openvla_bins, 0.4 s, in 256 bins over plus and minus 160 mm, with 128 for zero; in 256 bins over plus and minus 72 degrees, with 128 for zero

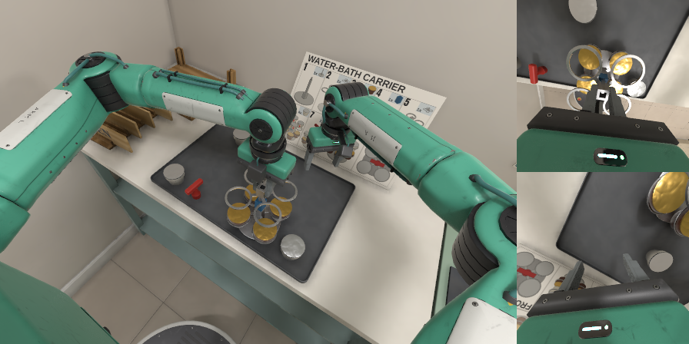R 178 -24 696, -5 63 78, -98 11 -15, 76. L 10 37 576, -5 63 77, 85 44 -30, 22. Base. Camera 628, 6 -63 -77

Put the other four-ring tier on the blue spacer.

128 128 128 128 128 128 176 128 138 141 128 128 128 31 128 128 128
